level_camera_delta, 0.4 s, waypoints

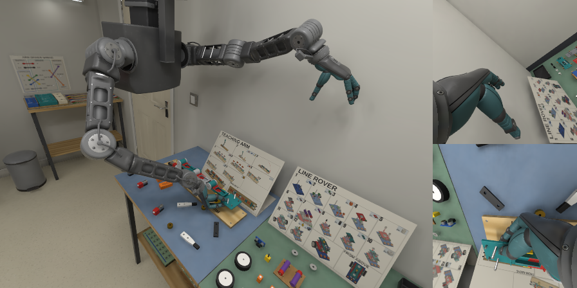R 104 663 676, 98 14 13, -14 99 -1, 1, tips 15 36 125, 23 51 126, 5 52 124, -11 43 56. L 406 139 657, 25 96 14, -84 14 52, 96, tips 15 12 123, 21 -106 124, 4 -106 125, -13 -107 122. Base. Camera 1591, 5 47 88, 100 -10 0

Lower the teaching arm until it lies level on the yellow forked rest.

R499500502500500501508t500495500i500506500m500505500r501500500 L500500501t500500500i500500500m500500500 B500500500
